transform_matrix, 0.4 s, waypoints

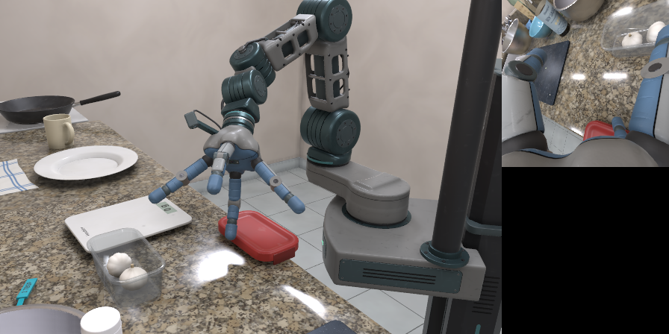R 339 328 114, -3 79 -62, 2 -61 -79, 157, tips 0 -88 158, 124 0 138, 0 88 158, -124 0 138. Camera 161 985 452, 18 -92 -36, -98 -20 0
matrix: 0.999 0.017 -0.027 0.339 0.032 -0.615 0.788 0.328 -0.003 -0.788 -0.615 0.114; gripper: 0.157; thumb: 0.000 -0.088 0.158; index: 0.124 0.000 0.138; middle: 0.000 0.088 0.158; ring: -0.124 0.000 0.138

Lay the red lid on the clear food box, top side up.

matrix: 1.000 -0.027 -0.005 0.304 -0.011 -0.552 0.834 0.257 -0.025 -0.833 -0.552 0.121; gripper: 0.123; thumb: 0.000 -0.069 0.158; index: 0.124 0.000 0.139; middle: 0.000 0.070 0.158
